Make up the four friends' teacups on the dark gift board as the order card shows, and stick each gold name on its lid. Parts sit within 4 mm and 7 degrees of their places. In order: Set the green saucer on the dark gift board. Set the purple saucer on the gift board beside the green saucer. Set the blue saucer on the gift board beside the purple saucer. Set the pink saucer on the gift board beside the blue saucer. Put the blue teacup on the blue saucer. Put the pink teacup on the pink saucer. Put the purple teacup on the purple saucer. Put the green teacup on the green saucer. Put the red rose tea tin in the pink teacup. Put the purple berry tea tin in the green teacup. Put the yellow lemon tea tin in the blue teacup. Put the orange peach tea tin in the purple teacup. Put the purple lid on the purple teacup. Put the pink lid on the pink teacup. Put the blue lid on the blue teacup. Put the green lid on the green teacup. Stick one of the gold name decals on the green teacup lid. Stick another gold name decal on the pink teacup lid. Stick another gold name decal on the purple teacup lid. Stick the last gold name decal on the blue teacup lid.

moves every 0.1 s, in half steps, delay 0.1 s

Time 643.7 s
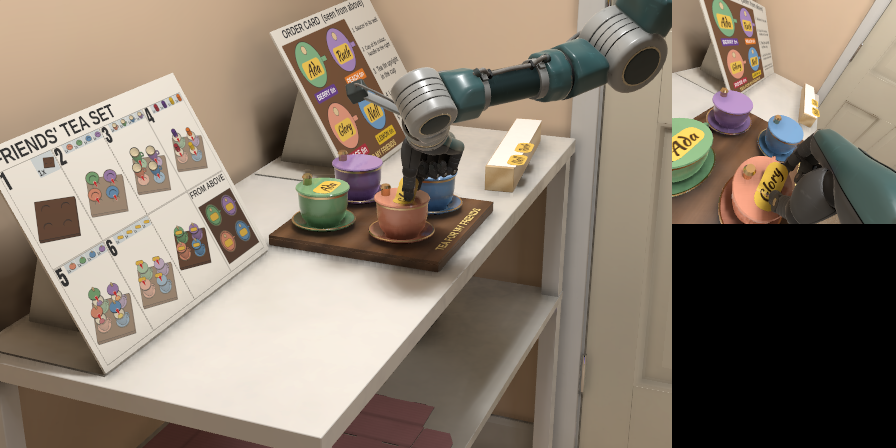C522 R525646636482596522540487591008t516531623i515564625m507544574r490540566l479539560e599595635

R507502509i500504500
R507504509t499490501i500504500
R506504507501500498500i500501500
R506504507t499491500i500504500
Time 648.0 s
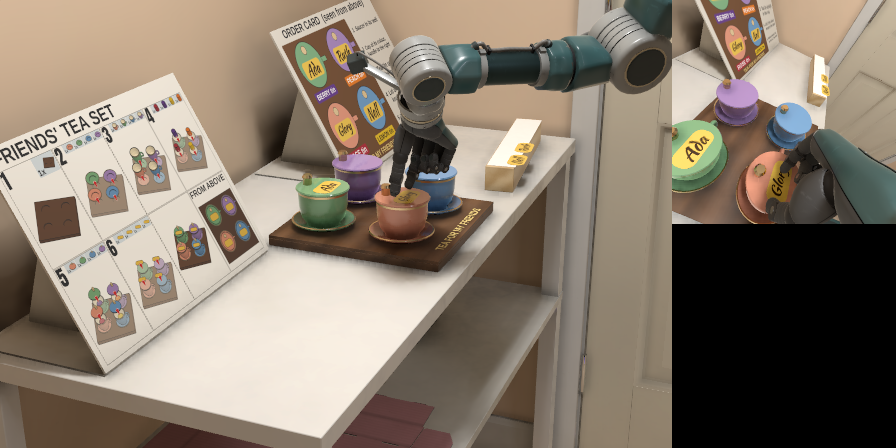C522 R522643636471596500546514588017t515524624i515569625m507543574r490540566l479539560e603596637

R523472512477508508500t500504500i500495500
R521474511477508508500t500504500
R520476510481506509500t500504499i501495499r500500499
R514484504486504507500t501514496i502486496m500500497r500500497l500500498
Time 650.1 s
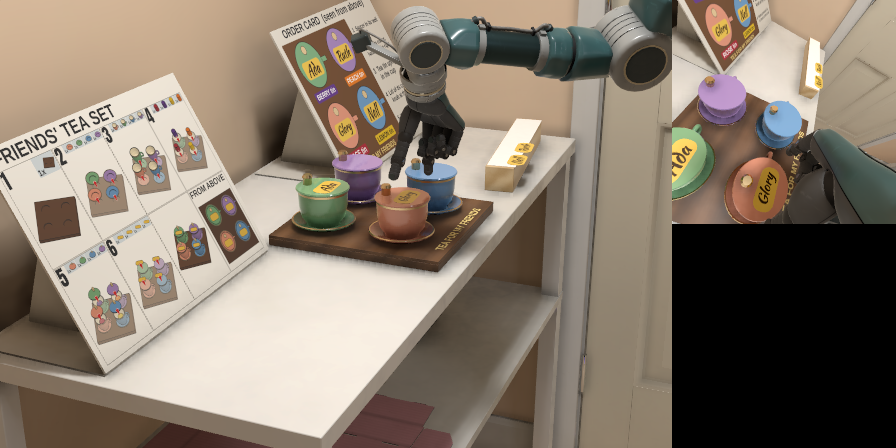C522 R524640638478597490552520583065t515492624i515601625m506544575r490540566l478539559e601595639

R491514496508498482500
R490512498509498482500
R489510495509498484500
R491510496507498488500
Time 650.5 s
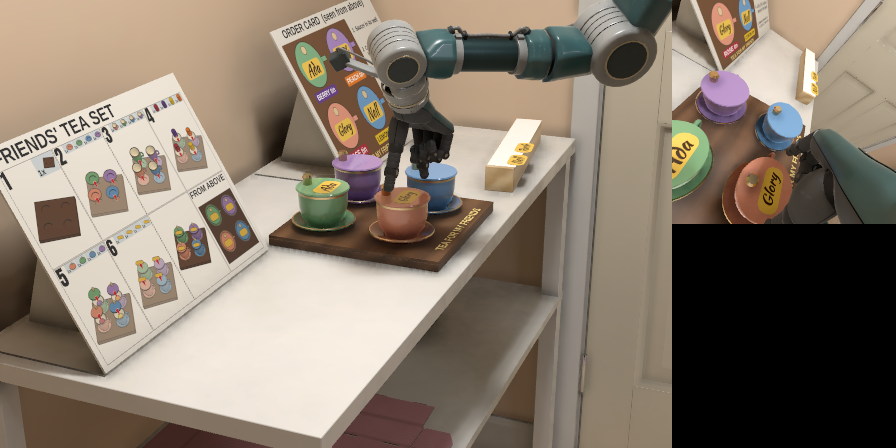C522 R522643639492600496553508585065t515492624i515601625m506544575r490540566l478539559e594592636

R493508497505500489500
R496506498504500491500
R497504497503500493500
R497504497504498495500
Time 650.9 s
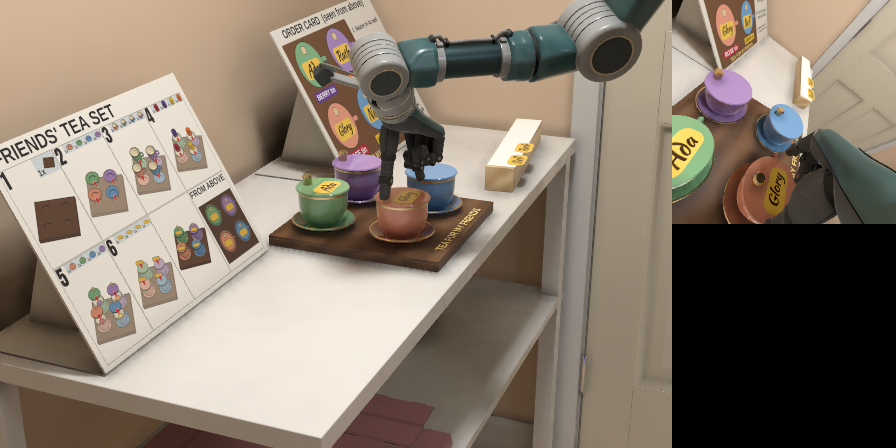C522 R521645639499600499553502585065t515492624i515601625m506544575r490540566l478539559e589590634

Rt500498499i500502499
hold
hold
Rt500499500
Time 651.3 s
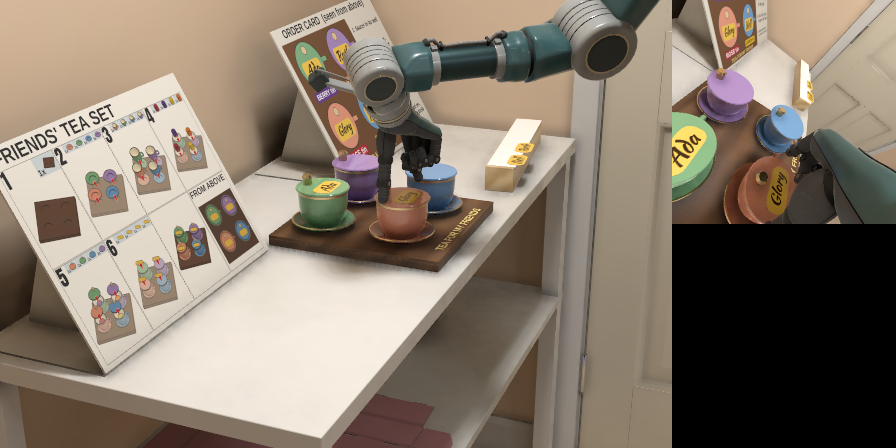C522 R520645639500600500552500585065t515491624i515599626m506544575r490540566l478539559e588590634

R502500496
R502506496
R502514496
R501518498
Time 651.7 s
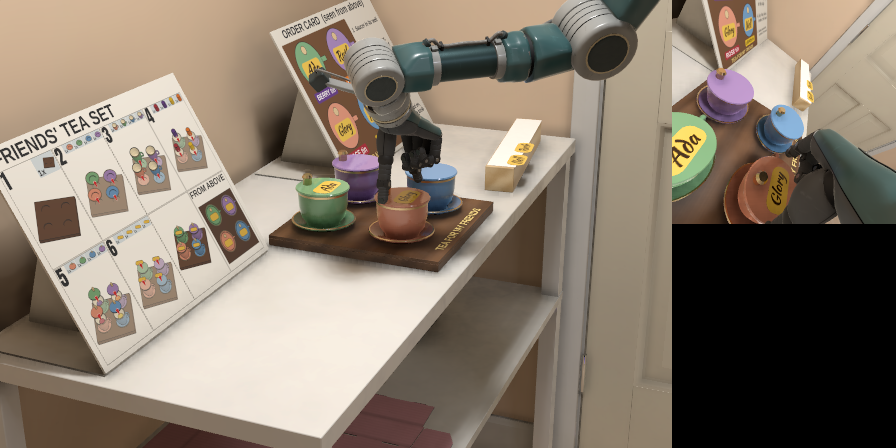C522 R520646638500600500552500585066t515490624i515599626m506544575r490540566l478539559e588590633

R501516498
hold
hold
hold
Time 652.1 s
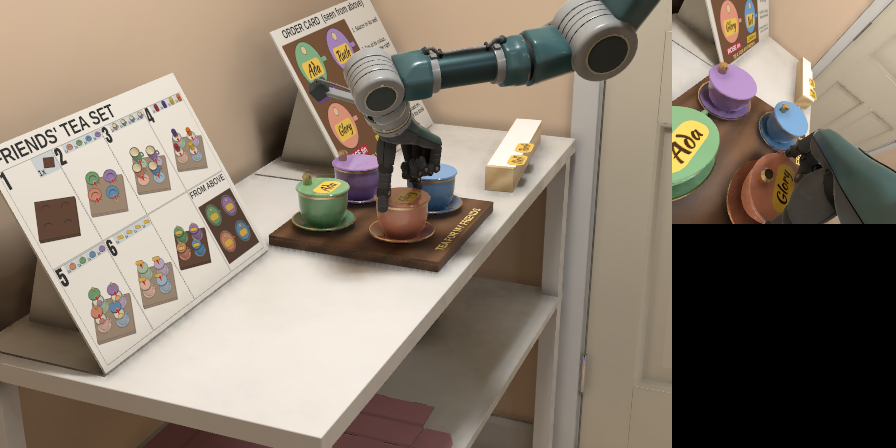C522 R520649639500600500552500585066t515490624i515599626m506544575r490540566l478539559e588590633

Rt500507501i500498500
R501500498t500513501i500492500
Rt500512500i500493499
Rt500504500i500498499
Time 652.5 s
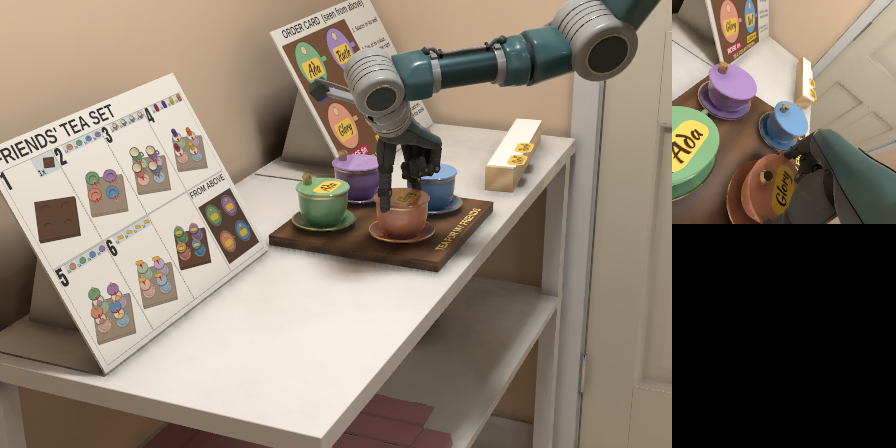C522 R520649639500600500552500585055t515499624i515594626m506544575r490540566l478539559e588590633

Rt500501501i500503501m500500499r500500499
Rt500502501i500500502m500500497r500500497l501500497
Rt500504500i500497501
Rt500506500i500495500m500500497r500500497
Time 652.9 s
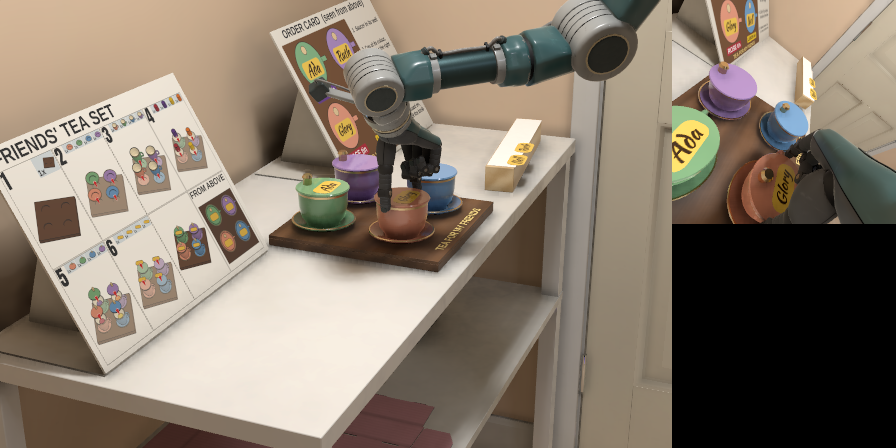C522 R520649639500600500552500585055t515500625i515596626m506544572r490540563l479539557e588590633

Rm500500497r500500497l500500498
Rm500500497l500500498
Ri500495501m500500497r500501498l500501498
Rt500506500m500500497
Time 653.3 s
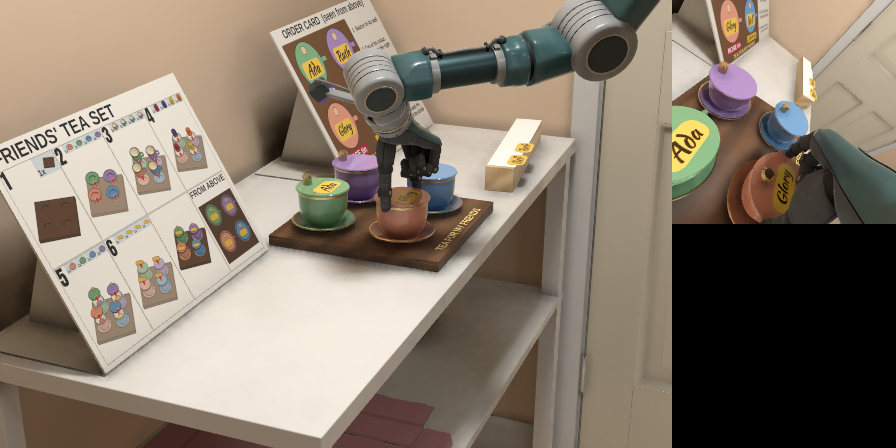C522 R520649639500600500552500585054t515501625i515596626m507544568r490540561l479540555e588590633

Rr500501499l500501499
hold
R502498494500502500500
R500498494500506500500r500501499
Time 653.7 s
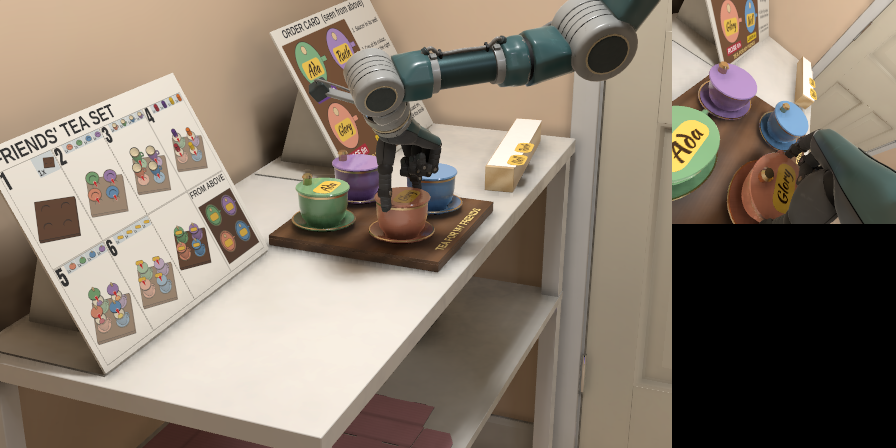C522 R520649638500600500553500585054t515501624i515596626m507544566r490541560l478541554e588590633

R499500491500506500500
R499498493500506500500
hold
R502498496t500503501i500496501
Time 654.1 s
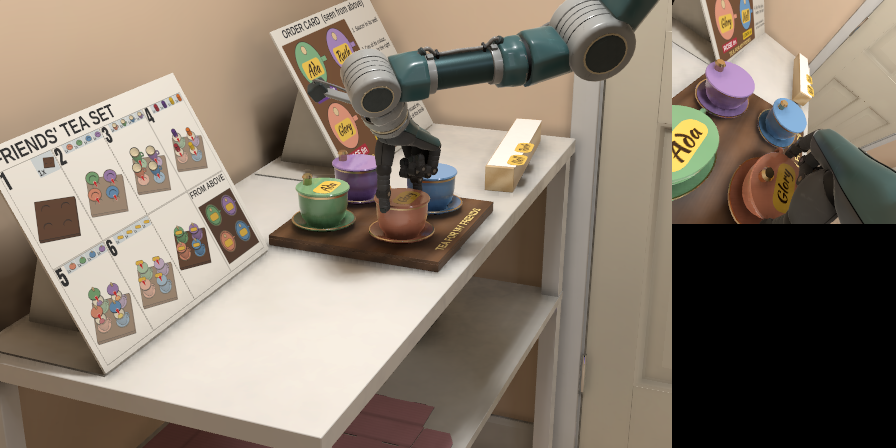C522 R520649637500600500556500583054t515501624i515596626m507544566r490542559l478541554e587590631

Rt500501500i500499500
R502498496t500499500i500501500
R501496498t500499500i500501500
R501494498t500498500i500502500
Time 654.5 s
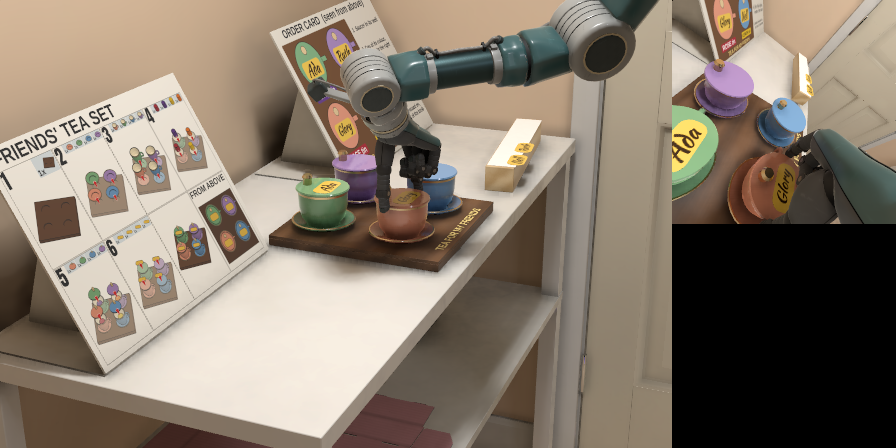C522 R520649637500600500556500583056t515500624i515598626m507544566r490542559l478541554e587590631

Rt500497500i500502500
R501496498t500493500i500505499m500500501r500500501l500500501
R503492499t500492500m500500504r500498503l500499502
R502484501m500500506r500498503l500499504
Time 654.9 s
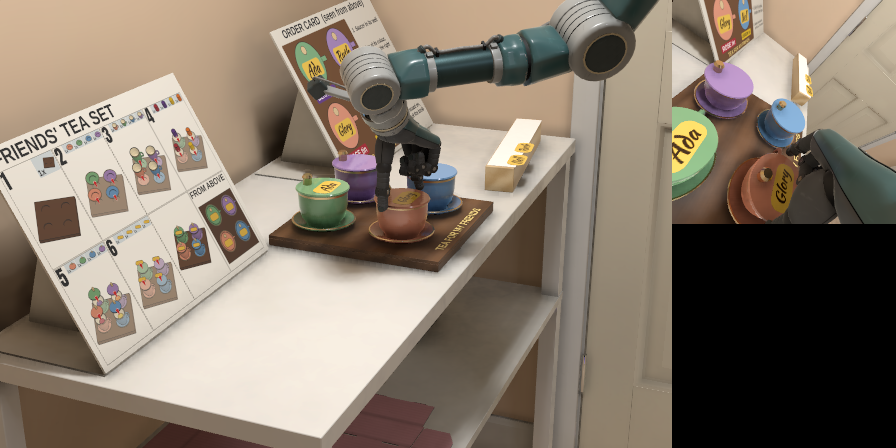C522 R520648637500600500556500583066t515492624i515602625m507544568r490541560l478540555e587590632

R502476501m500500505r500498503l501499504e504506474
R501470503m500500504r500500502e510514444
R504474500r500500502e511514437
R504480500r500500502l500500501e505508457
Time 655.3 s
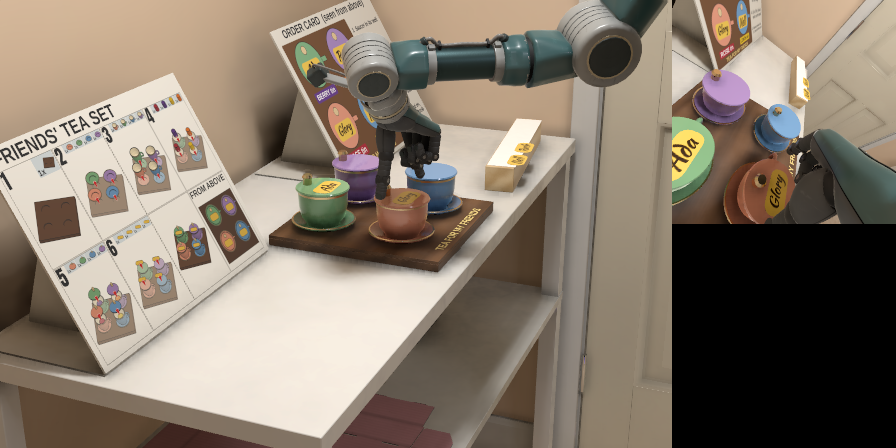C522 R520642638500600499556501583067t515491624i515603625m507543574r490540564l479539559e589592624

Re500502478
Rr500501501
Rr500501501
hold
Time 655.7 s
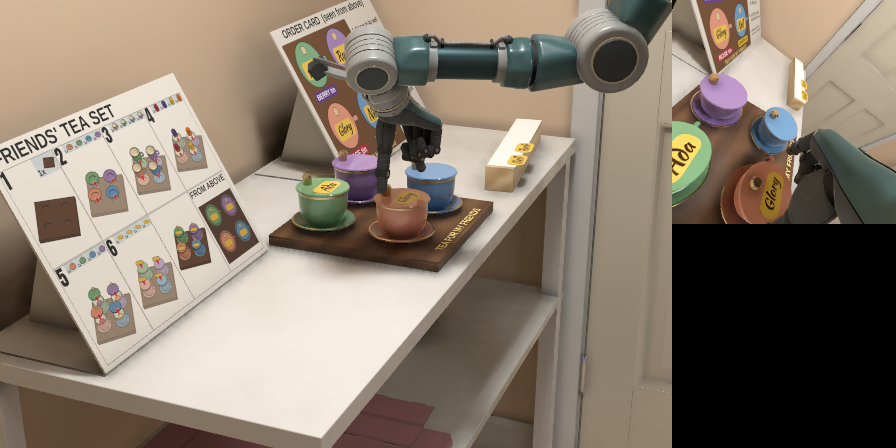C522 R520641639500600500556500583067t515491624i515603625m507543574r491540566l479539559e590592621

hold
R503486499t500508501i500495501e500500485
R508478508t500514501i500489501e507506473
R524476525497500503500t500513500i500488500e527514487
R542486550493500506500t500511500i500490500e548524520
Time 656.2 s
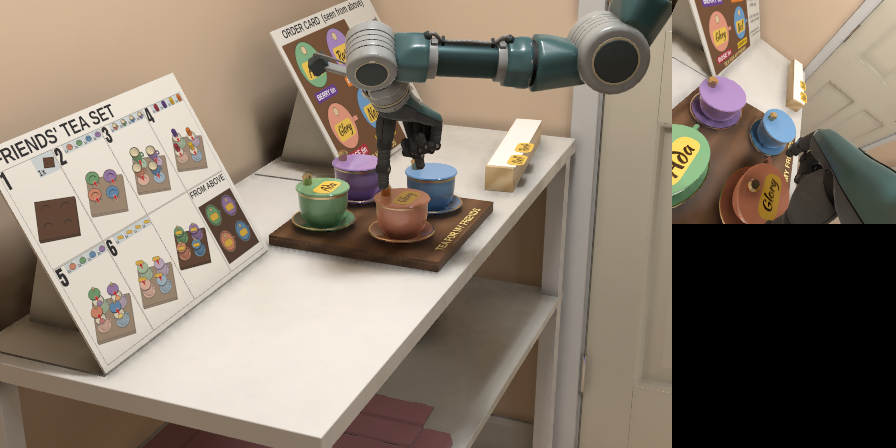C522 R521639640499600499556501583053t515501625i515594626m507543574r491540566l479539559e592594618

R558496574491500511500t500511500i500490500e567526562
R567506588488498512500t500514500i500488500e581524581
R574510593488498514500t500512500i500489500e588520575
R573512591488498514500t500509500i500489500e587514557
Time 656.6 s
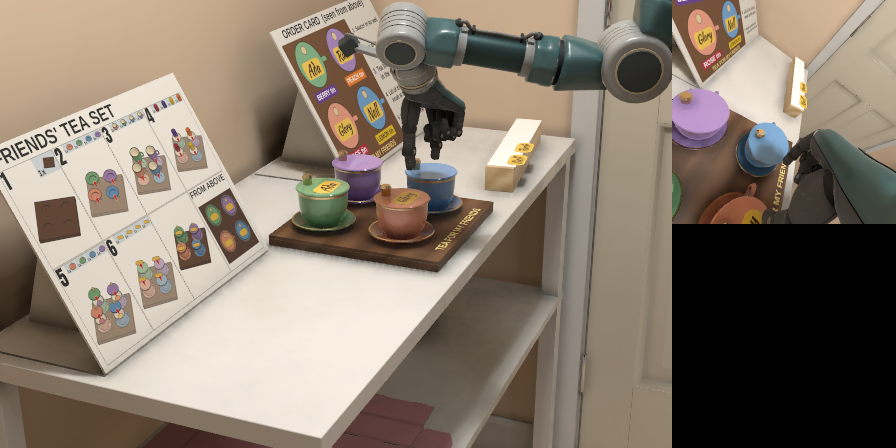C522 R532638655492599492555511583031t515516625i515580626m507543574r491540566l479539559e608599631

R572512588488498512500t500508500i500487500
R571510590488498512500t500509500i500492500
R572512593488498512500t500503500i500493500
R572512593488498514500t500504500
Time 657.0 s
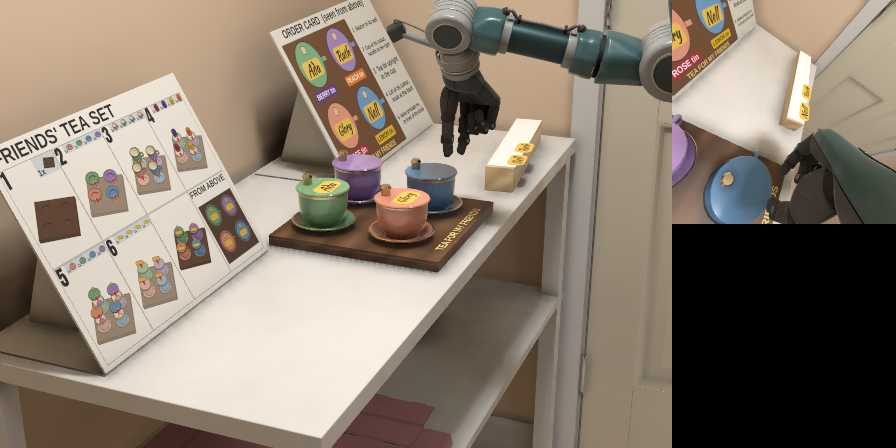C522 R546641673483597483552523582014t515526625i515567626m507543574r491540566l479539559e624600640

R573514591488498514500t501503499i501494499e572490541
R571514590488500512500t500502500i500499500e567486541
R571514590488500512500t500501500
R571514590488498514500
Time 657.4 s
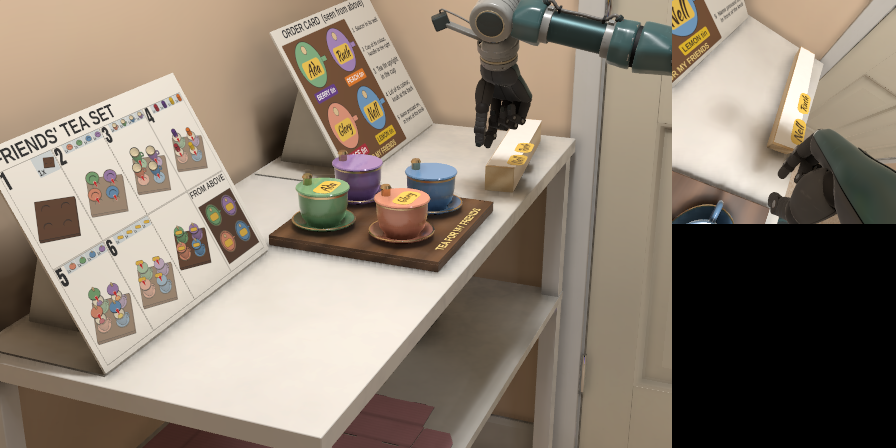C522 R560644691474593474549535580009t515529624i515563626m507543574r491540566l479539559e637598647

R573516591488498514500
R573516591490498513500
R571516590490498513500
R570516587488498512500
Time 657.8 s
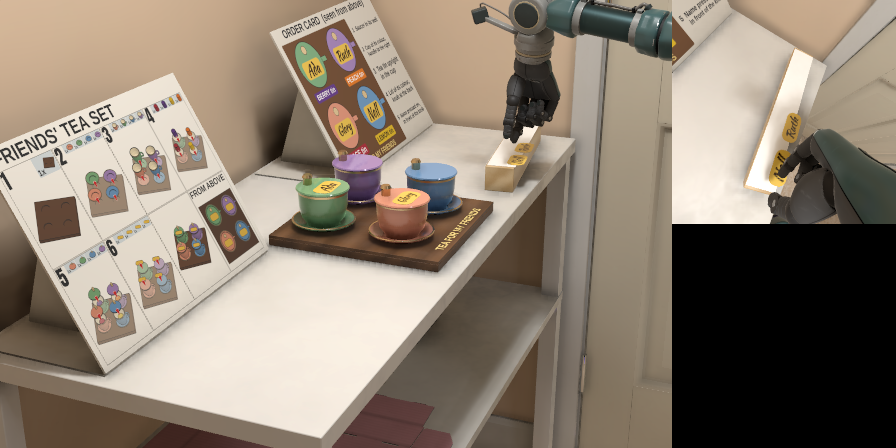C522 R574647710466588466543546577010t515529625i515564626m507543574r491540566l479539559e646594654

R564514581488500512500
R556510569492500510500e514476540
R538506548495500507500
R525502530498500506500
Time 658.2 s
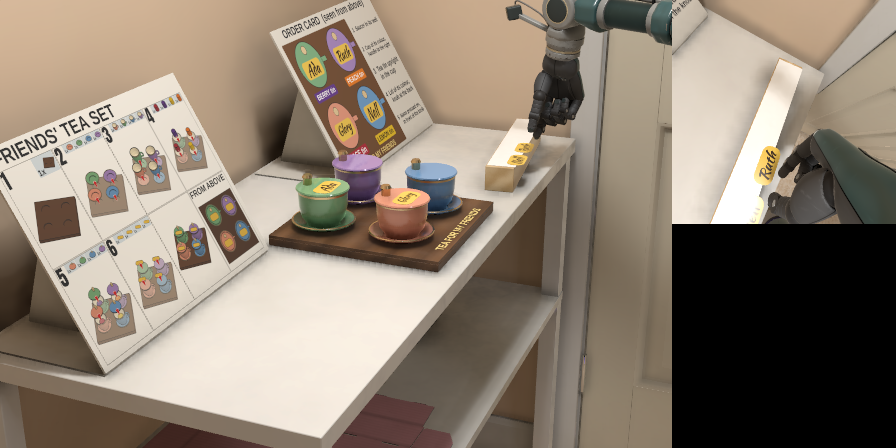C522 R586650726460582459539556574010t515529625i515564626m507543574r491540566l479539559e649589661

R511500511
hold
R502500496
hold
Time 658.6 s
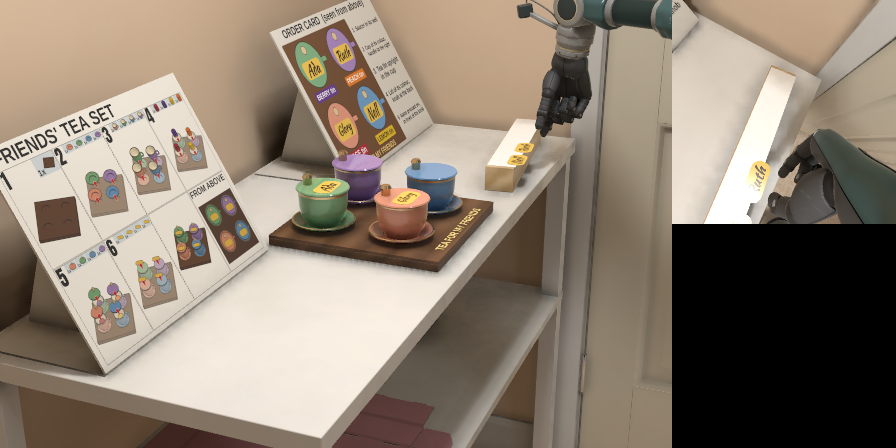C522 R588650728458581459538557573010t515529625i515564626m507543574r491540566l479539559e649589662

hold
R499512497
R496526498500498500500
R492538499
